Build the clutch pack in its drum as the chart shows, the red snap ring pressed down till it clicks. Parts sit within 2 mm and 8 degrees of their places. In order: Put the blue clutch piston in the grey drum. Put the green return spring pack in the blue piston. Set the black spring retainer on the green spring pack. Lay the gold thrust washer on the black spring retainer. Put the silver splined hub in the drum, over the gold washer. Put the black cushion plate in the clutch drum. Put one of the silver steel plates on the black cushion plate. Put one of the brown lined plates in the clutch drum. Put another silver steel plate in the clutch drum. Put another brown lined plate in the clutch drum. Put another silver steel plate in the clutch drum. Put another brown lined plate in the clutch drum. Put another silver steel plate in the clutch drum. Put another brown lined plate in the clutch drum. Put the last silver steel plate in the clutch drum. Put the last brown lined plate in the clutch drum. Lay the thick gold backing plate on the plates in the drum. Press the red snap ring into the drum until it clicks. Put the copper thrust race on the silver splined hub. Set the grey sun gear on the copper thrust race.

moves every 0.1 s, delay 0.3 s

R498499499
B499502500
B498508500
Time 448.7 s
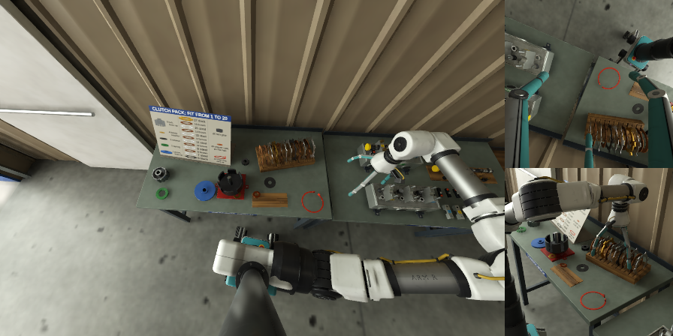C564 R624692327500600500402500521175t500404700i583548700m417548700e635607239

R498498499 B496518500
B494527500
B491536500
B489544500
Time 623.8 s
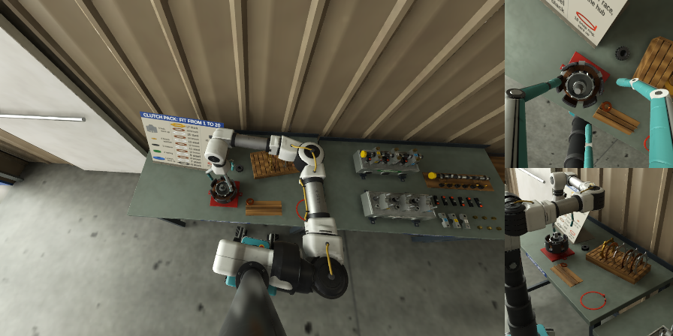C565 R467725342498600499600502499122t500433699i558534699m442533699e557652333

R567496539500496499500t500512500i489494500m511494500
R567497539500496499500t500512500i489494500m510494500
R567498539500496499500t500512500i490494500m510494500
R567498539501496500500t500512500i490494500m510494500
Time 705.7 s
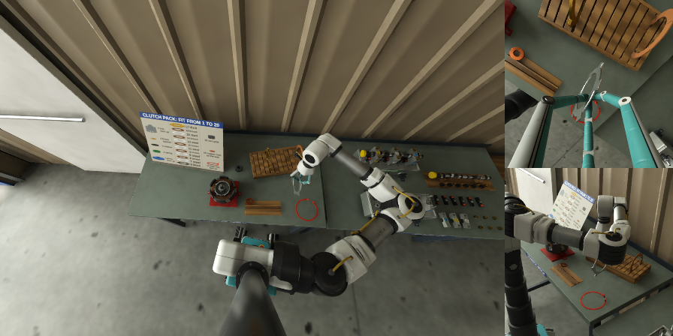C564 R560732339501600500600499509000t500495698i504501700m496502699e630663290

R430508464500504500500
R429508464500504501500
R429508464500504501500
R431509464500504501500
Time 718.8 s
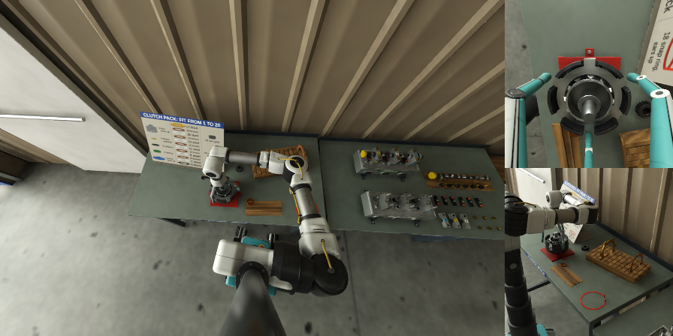C565 R459755337501600499556500583169t500409699i578546699m421546699e547674330

R511450506500503500500
R523442511500505500500t500506500i495496500m505497500
R535443517500507500500t500512500i490494500m510494500
R548452523500509500500t500512500i489494500m511494500
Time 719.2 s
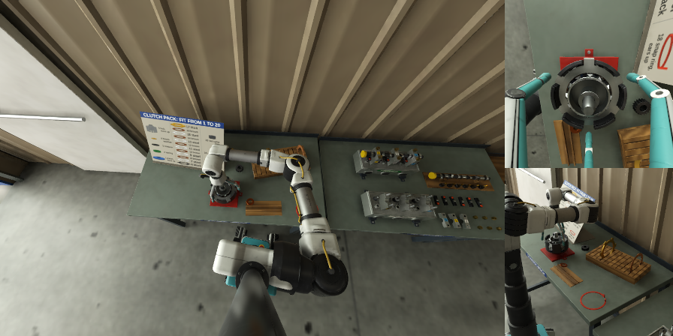C565 R461747338501600499556500583169t500409699i578546699m421546699e549670331

R558464528500511500500t500512500i489494500m511494500
R564476531500513499500t500512500i489494500m511494500
R567484532500513499500t500512500i489493500m511494500
R569489532500514499500t500512500i489493500m511494500
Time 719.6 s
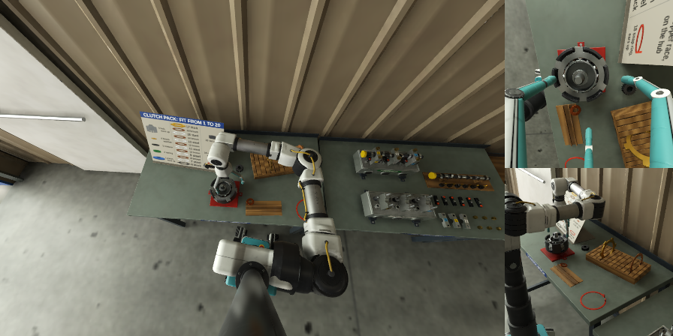C565 R471733343501600499562500579143t500422699i567539699m433539699e557663332

R570491533500513500500t500512500i489493500m511494500
R570491533500514500500t500512500i489494500m511493500
R569492533500513500500t500512500i489494500m510493500
R569492533500514499500t500512500i489494500m510494500
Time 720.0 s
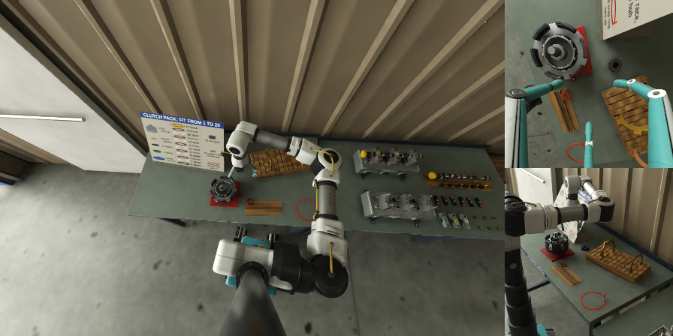C565 R491728352501600499572500569110t500439699i553530699m447531699e574660330

R568492533500513499500t500512500i490494500m511494500
R568492533500514499500t500512500i490494500m511494500
R569492533500514500500t500512500i490494500m510494500
R569492533501514500500t500512500i490494500m510494500
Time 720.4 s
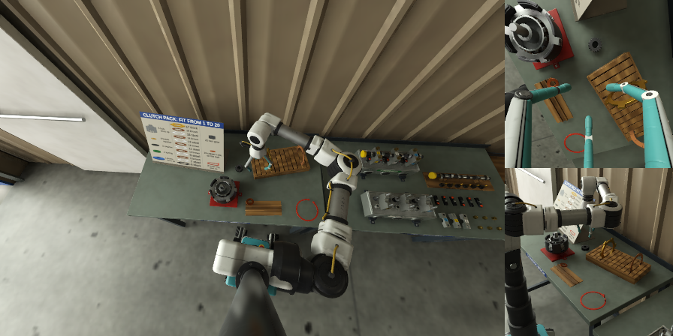C565 R514726364500600499582500557073t500457699i537521699m462522699e592658323

R569492533501514500500t500512500i490494500m510494500
R569492533501513499500t500512500i490494500m510494500
R569491533501513499500t500506500i490495500m510494500
R569491533500513499500t500505498i493496498m507496498
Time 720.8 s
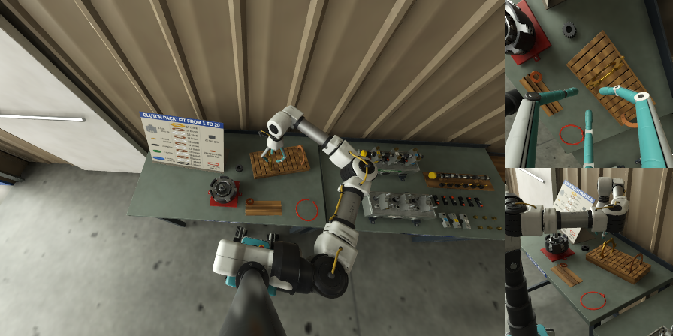C565 R535724374500600499590501545042t500473700i524514699m476514699e603656317

R569492533500514499500t500502500i499500500m501500500
R568497533500514500500t500501500i499499500m502499500
R567506532501513500500t500508498i490494497m511494497
R560521528501512500500t500501501i500500501m500500501
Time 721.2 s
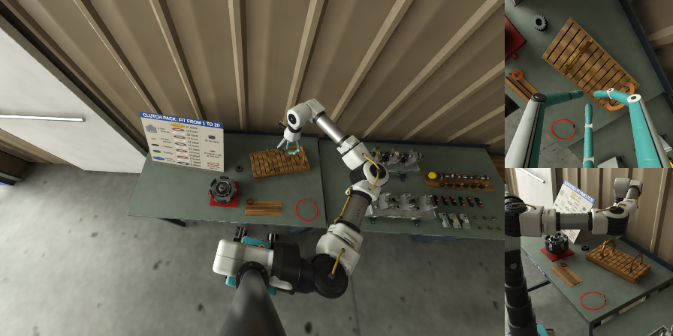C565 R556721384500600499595500532022t500482698i515509698m485509698e609655313

R549538523501509499500t500503499i496498499m503498499
R534548516501507499500t500508498i491495497m509495497
R520549509t500499501i501501501m499501501
R509544504t500504500i496497499m505497499
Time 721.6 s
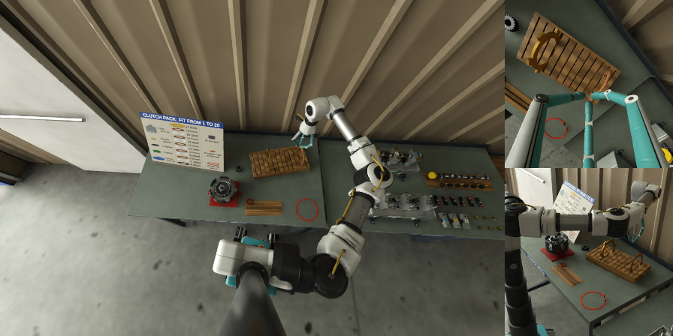C565 R573724393499600499598501520015t500485699i511507698m489507698e610655312

R502537500t500497502i505503503m495503503
R499531499
R498526499t500497501
R498520499m498501500
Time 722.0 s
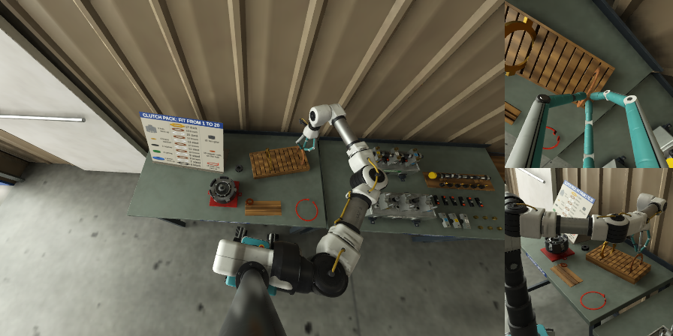C565 R580740396500600500599500516005t500490698i507504698m493504698e610663312

hold
hold
hold
hold
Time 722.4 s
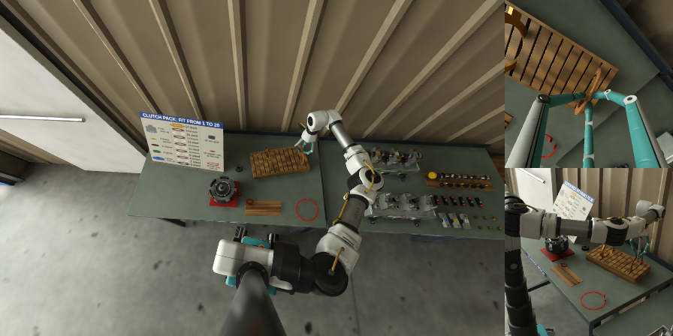C565 R580747396500600500599500516013t500487699i511506700m489507699e609666312

R499499499
hold
hold
hold
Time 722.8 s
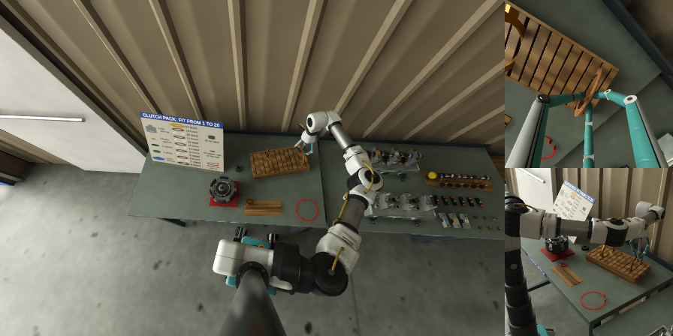C565 R580748396500600500599500516013t500487699i511506700m489507699e609666312

R498498499
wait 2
Rt500505500i495497500m504498500
hold
Rt500505500i495497500m504498500
Rt500505500i495497500m504498500
Rt500505500m504497500
Rt500501500i498499499m500499500
Rt500505497i494496496m505496497
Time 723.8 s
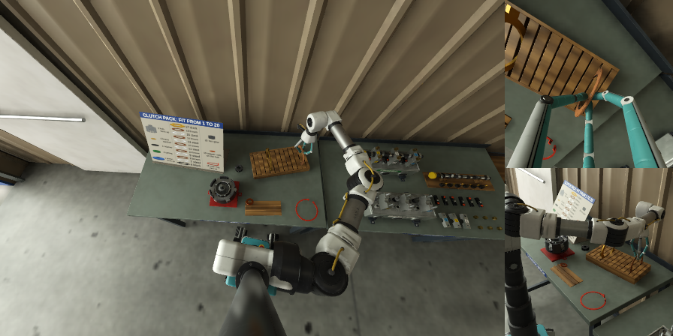C565 R580748396500600500599500516003t500492700i506504700m493505699e609666312

Rt500507496i490494495m509495495
R499492499i491494496m509495496
R499482499
R499468495
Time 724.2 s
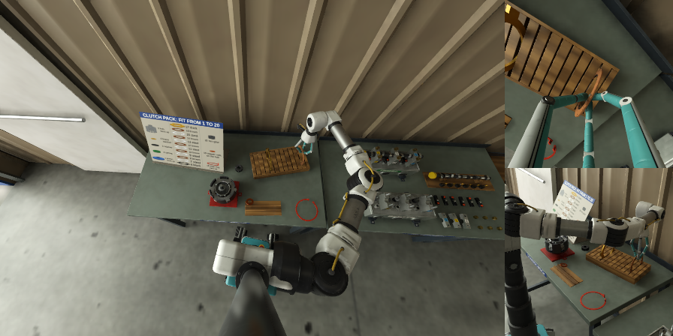C565 R580748396500600500599500516001t500493700i505503700m493504700e609666312

R500456488
R502456473t500504499
R503467453
R500483436
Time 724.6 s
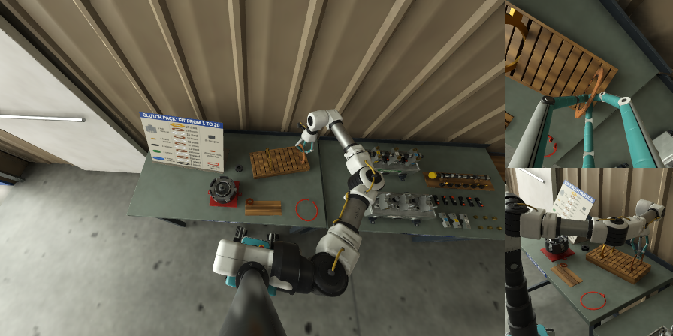C565 R580745396500600500599500516000t500496698i502500698m495503698e610665311

R493493427499501500500
R482499425499502500500
R469501429499503500500
R458503434499503500500
